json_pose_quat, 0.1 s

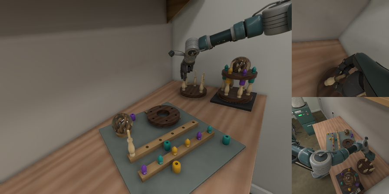R 634 -505 117, 1 0 -100, 53 -85 1, 15, tips 14 31 124, 24 63 125, 6 59 124, -10 43 56, -22 42 51. Base. Camera 300 300 421, 57 -70 -44, -80 -60 -9
{"arm": {"position": [0.634, -0.505, 0.117], "rotation": [0.002, 0.962, 0.275, 0.007], "gripper": 0.015, "thumb": [0.014, 0.031, 0.124], "index": [0.024, 0.063, 0.125], "middle": [0.006, 0.059, 0.124], "ring": [-0.010, 0.043, 0.056], "little": [-0.022, 0.042, 0.051]}, "base": [0.000, 0.000, 0.000]}

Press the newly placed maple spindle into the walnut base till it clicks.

{"arm": {"position": [0.634, -0.504, 0.119], "rotation": [0.001, 0.962, 0.275, 0.001], "gripper": 0.018, "thumb": [0.014, 0.030, 0.124], "index": [0.024, 0.064, 0.125], "middle": [0.006, 0.063, 0.125], "ring": [-0.010, 0.043, 0.060], "little": [-0.021, 0.040, 0.056]}}
